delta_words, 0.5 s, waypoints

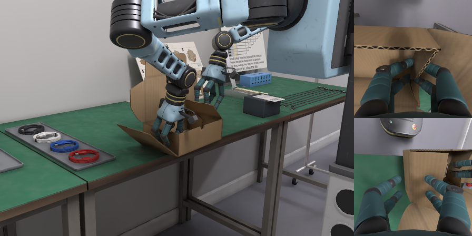R 114 313 1302, -21 94 -25, -61 -33 -72, 45, tips 19 -31 131, 19 31 131, -19 35 131, -19 -31 131. L -25 394 1136, -19 96 18, -63 2 -77, 0, tips 18 8 128, 19 -5 128, -19 -8 128, -19 5 127. Base. Camera 426, 1 27 96, 100 -3 0

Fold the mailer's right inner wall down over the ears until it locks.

R right 1 down 20 away 1 tipaway 8 tipright 7 open 1i500501500m500498500r500499500 L left 1 down 4 near 1 tipaway 0t501483491i500526483m500529481r500475483 B500500500
